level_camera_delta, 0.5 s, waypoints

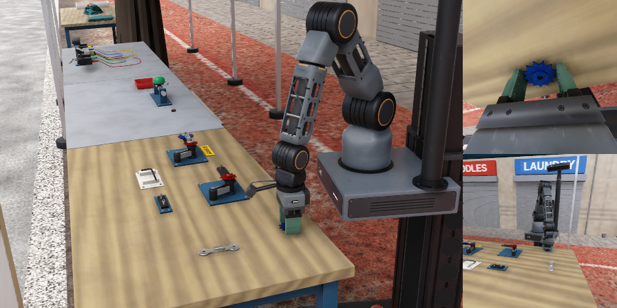R 125 684 1205, 0 100 0, -13 0 99, 56. Base. Camera 698, -1 37 93, 100 4 0

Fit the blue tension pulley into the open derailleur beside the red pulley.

R500465500500500500490 B500500500
